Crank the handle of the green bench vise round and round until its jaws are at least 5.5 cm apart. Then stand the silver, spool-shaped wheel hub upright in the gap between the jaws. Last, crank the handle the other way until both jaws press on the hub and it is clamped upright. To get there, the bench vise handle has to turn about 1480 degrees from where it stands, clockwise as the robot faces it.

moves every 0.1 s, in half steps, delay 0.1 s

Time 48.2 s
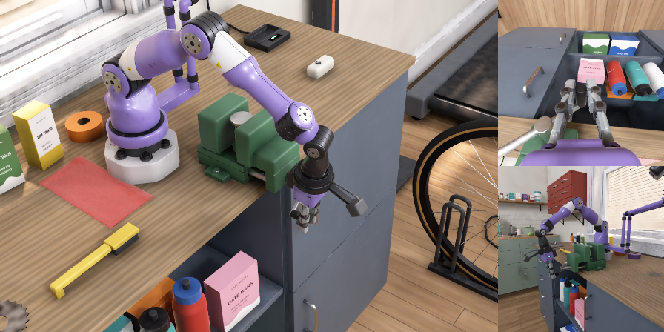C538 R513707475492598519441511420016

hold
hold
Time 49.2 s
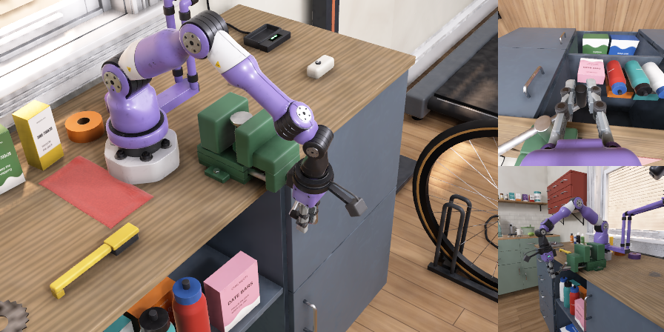C538 R512707474492598519440510421016

hold
hold
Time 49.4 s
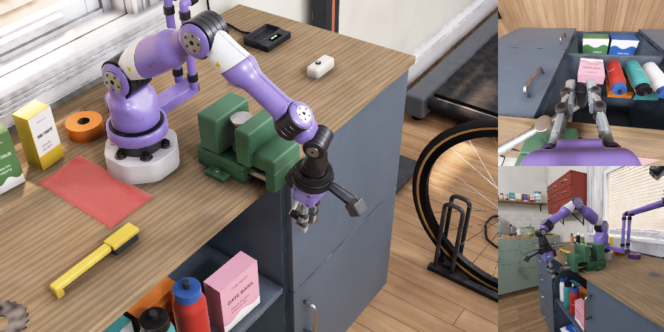C538 R512707474492598519440510421016

hold
hold
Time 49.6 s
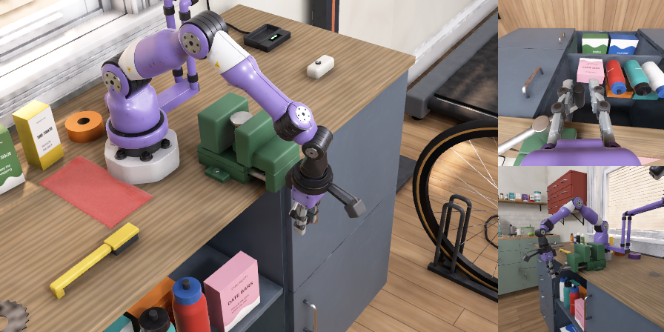C538 R512707474492598518440510421032

hold
R503482497498500499500
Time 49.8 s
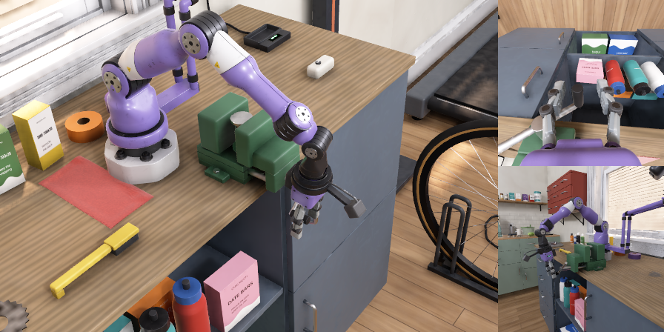C538 R512706473492598518440510421046

R506448490495502496500
R509418487491504495500
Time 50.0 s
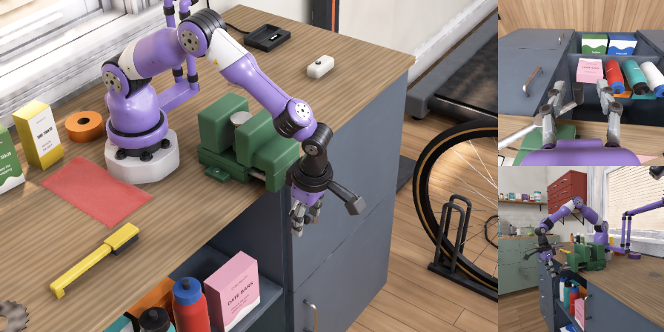C538 R512703473493598517440509421046

R509398487487508494500
R508388491484512494500
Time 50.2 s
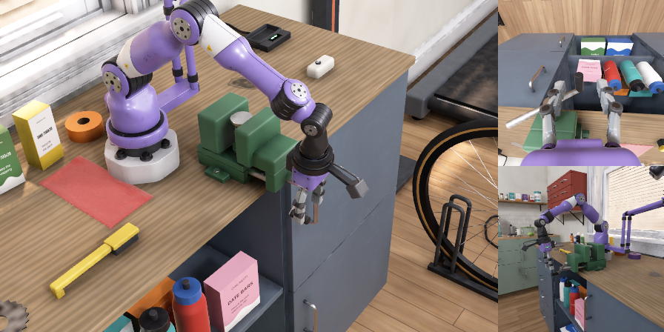C538 R513693471495599513438508422046

R504390495483514495500
R501408498484512497500
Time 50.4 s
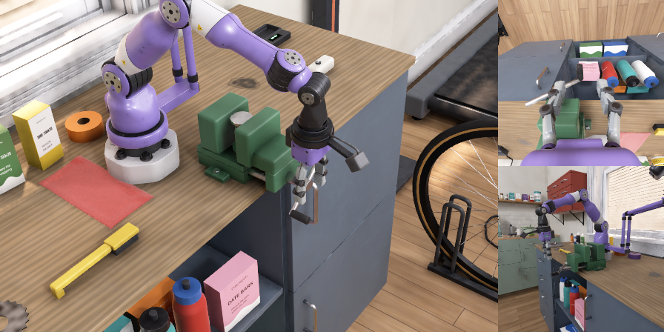C538 R514680470498600507435504424046

R500436500489510498500
R500466500
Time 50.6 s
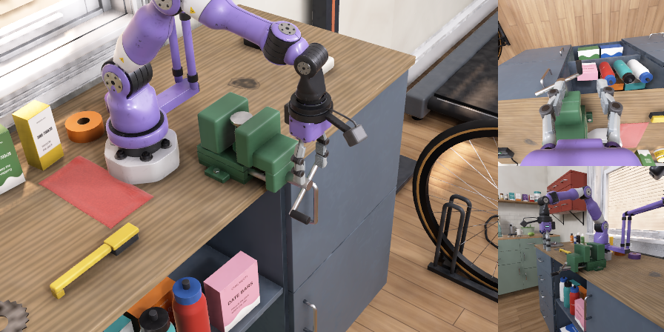C538 R514671470500600501431501427046

R500488500
hold
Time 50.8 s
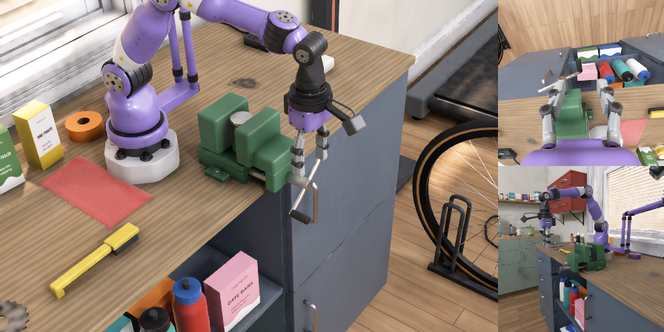C538 R514669470500600500430500428046

hold
hold
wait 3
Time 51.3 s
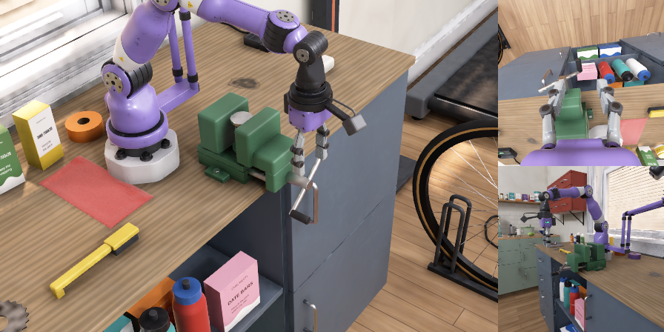C538 R514668470500600500430500428046

hold
hold
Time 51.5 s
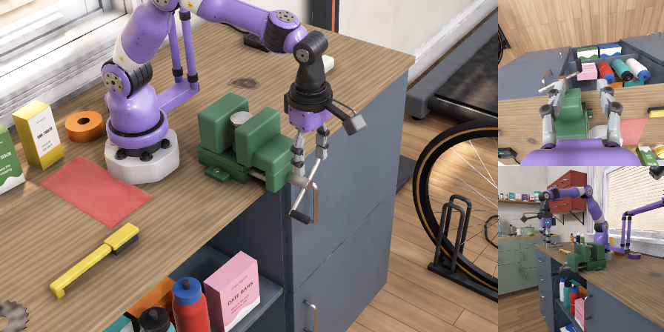C538 R514668470500600500430500428046

hold
hold
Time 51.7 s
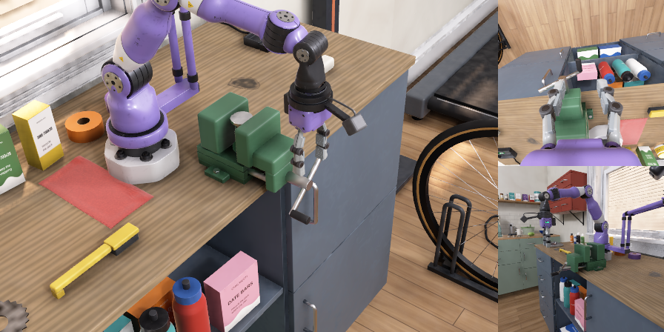C538 R514668470500600500430500428046

hold
hold
